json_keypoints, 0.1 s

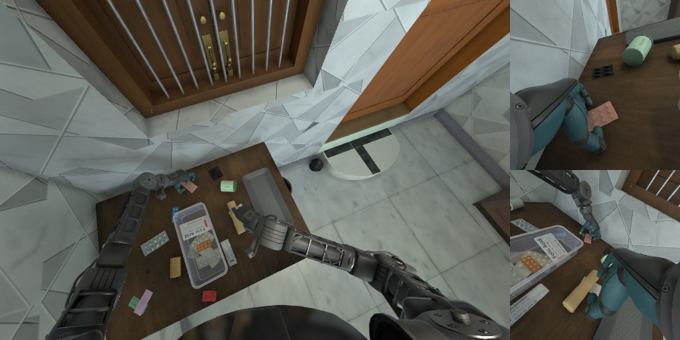R 275 41 884, -11 16 -98, 83 56 -1, 23, tips 17 20 106, 17 73 108, 6 43 74, -10 40 66. L 493 305 761, -17 -15 -97, -74 67 3, 30, tips 16 -16 107, 16 -78 108, 6 -44 74, -10 -40 66. Base. Head -6 69. Camera 216 -6 1604, 36 -4 -93, -10 -99 0
{"right": {"points": [289.2, 22.8, 1001.3, 257.7, 29.5, 883.7, 293.3, 53.4, 883.4], "thumb": [16.8, 20.4, 106.1], "index": [16.5, 73.1, 107.6], "middle": [6.3, 43.4, 74.0], "ring": [-9.9, 40.2, 66.1]}, "left": {"points": [513.6, 322.3, 878.2, 474.9, 321.3, 762.0, 511.9, 287.9, 760.6], "thumb": [15.6, -15.8, 107.0], "index": [16.2, -77.8, 107.9], "middle": [6.3, -43.5, 73.8], "ring": [-9.7, -40.4, 66.0]}, "base": [0.0, 0.0, 0.000], "head": [-0.101, 1.198]}

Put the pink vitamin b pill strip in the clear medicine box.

{"right": {"points": [289.1, 22.8, 1001.2, 257.5, 29.6, 883.7, 293.2, 53.6, 883.3], "thumb": [16.7, 20.2, 106.1], "index": [16.9, 72.6, 107.6], "middle": [6.3, 43.4, 74.1], "ring": [-9.9, 40.2, 65.5]}, "left": {"points": [513.5, 322.3, 869.3, 477.5, 318.9, 752.9, 509.3, 290.3, 751.7], "thumb": [16.6, -20.8, 107.0], "index": [16.2, -72.8, 107.9], "middle": [6.3, -43.6, 73.6], "ring": [-9.7, -40.5, 65.4]}, "base": [0.0, -0.2, 0.000], "head": [-0.102, 1.197]}
